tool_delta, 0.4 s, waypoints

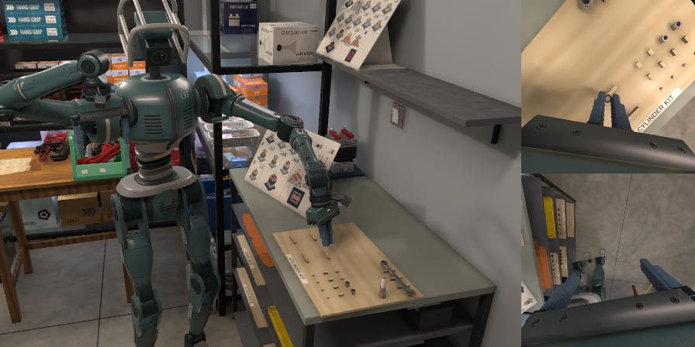R -411 424 1177, 0 100 0, -82 0 -58, 110. L 221 781 1279, 19 96 -19, -69 0 -72, 12. Base. Camera 842, 0 40 92, 100 -1 0

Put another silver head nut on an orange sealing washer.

R500500500 L474355436511482451497 B500500500
